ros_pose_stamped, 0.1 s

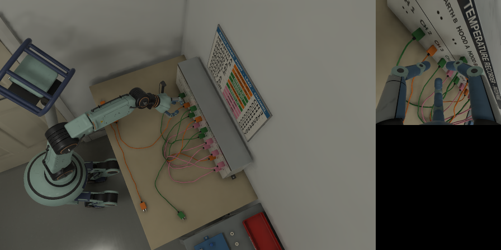R 573 258 146, 69 18 -71, 56 -75 35, 38, tips 0 -27 147, 23 13 146, -24 14 146. Base. Camera 496 -347 1478, 9 35 -93, 100 -4 8
pose: {position: {x: 0.5731, y: 0.2580, z: 0.1460}, orientation: {x: 0.855, y: 0.350, z: 0.380, w: 0.052}}
gripper: {position: 0.0383}
thumb: {thumb_x: 0.0000, thumb_y: -0.0274, thumb_z: 0.1467}
index: {index_x: 0.0228, index_y: 0.0131, index_z: 0.1462}
middle: {middle_x: -0.0239, middle_y: 0.0141, middle_z: 0.1464}
base: {forward: 0.0000, left: 0.0000, turn_left: 0.000}

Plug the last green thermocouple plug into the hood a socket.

pose: {position: {x: 0.5613, y: 0.2179, z: 0.1832}, orientation: {x: 0.878, y: 0.287, z: 0.375, w: 0.079}}
thumb: {thumb_x: 0.0000, thumb_y: -0.0277, thumb_z: 0.1467}
index: {index_x: 0.0237, index_y: 0.0136, index_z: 0.1468}
middle: {middle_x: -0.0238, middle_y: 0.0140, middle_z: 0.1462}
